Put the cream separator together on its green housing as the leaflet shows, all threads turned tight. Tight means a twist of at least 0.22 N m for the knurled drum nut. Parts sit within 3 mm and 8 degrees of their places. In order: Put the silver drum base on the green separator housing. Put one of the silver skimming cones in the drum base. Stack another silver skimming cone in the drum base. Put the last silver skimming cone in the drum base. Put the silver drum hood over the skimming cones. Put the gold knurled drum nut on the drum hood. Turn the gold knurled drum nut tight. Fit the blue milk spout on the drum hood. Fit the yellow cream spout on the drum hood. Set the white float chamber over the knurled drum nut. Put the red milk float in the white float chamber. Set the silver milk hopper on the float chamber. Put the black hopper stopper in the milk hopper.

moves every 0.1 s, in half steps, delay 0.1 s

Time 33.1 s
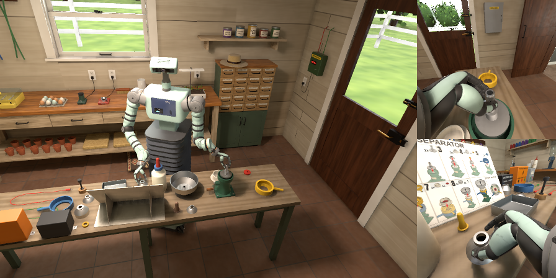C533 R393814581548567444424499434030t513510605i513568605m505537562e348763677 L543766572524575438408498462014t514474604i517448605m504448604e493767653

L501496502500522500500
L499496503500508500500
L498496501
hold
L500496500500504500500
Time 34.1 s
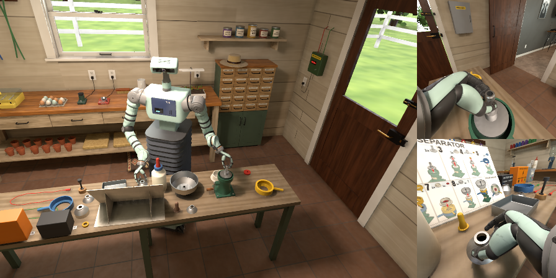C533 R394814581548567444424499434030t513510605i513568605m505537562e348763677 L544766572499575434400498499014t513474604i518449605m504447604e514762668

L503496498498544501500
L504496500500544500500
L503494501500542500500
L501494502498526501500e546458521
hold
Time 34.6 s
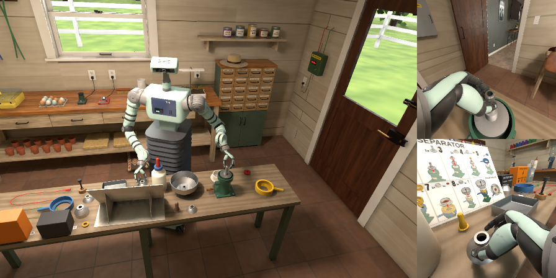C533 R394814581548567444424499434030t513510605i513568605m505537562e348763677 L544766572474575439407498537014t513474604i518449605m504447604e533748680

hold
hold
hold
L499496498
Lt502488497
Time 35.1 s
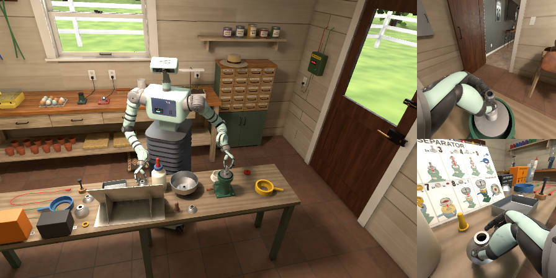C533 R394814581548567444424499434030t513510605i513568605m505537562e348763677 L544766572472575439408497539014t513474604i518449605m504447604e535746681

hold
hold
L499496498499520498500
L501496497499538498500
L502496499500542500500
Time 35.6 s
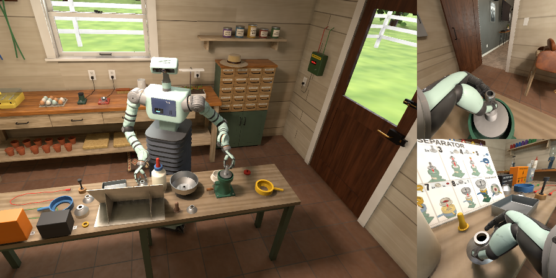C533 R394814581548567444424499434030t513510605i513568605m505537562e348763677 L544766571467575442412498548014t514474604i518449605m504448604e538744681

L502498499500542500500
L503498498500542500500
L502496496500540500500
L501496497500524500500t498488496
L500496500500508500500
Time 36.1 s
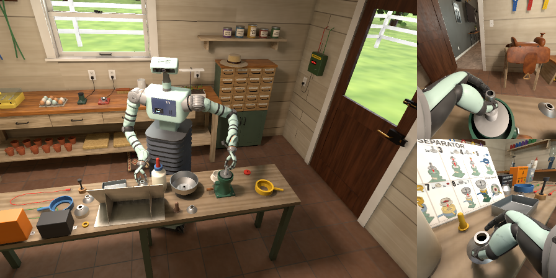C533 R394814581548567444424499434030t513510605i513568605m505537562e348763677 L544766571448575459436498577013t515474604i518449605m504448604e555721680

hold
hold
L497498502500482500500
L495498503500462500500
L495498503500454500500
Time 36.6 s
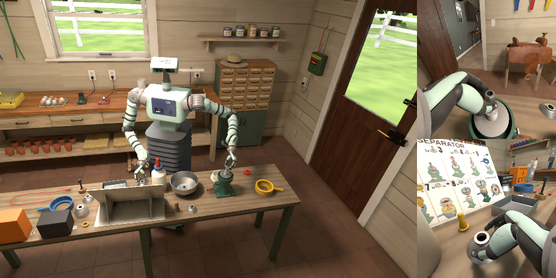C533 R394814581548567444424499434030t513510605i513568605m505537562e348763677 L544766571451575455430497571013t513474604i518449605m504448604e554722680

L495498503499454498500
L495498503499454498500
L494498502500454500500
L494496502500454500500
L494496502500454500500
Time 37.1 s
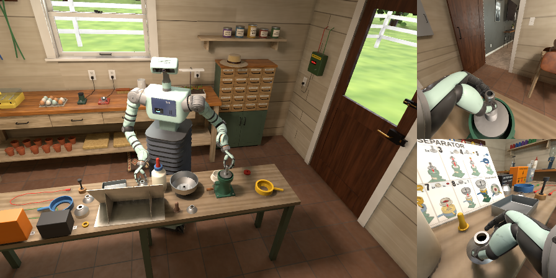C533 R394814581548567444424499435030t513510605i513568605m505537562e348763677 L544766571475574438406497535014t513474604i518449605m504447604e535746681

L494496502502454499500e428556458
L494496502502456499500
L494496502499472498500
L496498500t502488496i500508497
hold
